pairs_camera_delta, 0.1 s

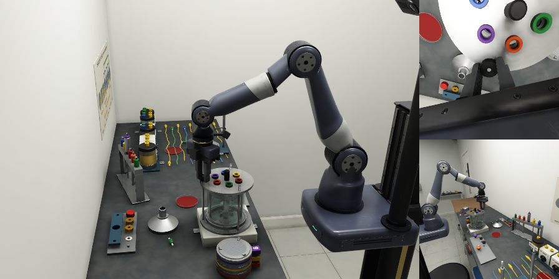R -22 123 1351, 0 92 40, 70 28 -65, 25. Base. Camera 1713, 0 -92 -39

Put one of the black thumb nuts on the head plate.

position x=-1 y=+0 z=+1 rotation rx=-0.1 ry=+27.6 rz=+11.8 grip=-5 | base forward=+0 left=+0 turn_left=+0.0
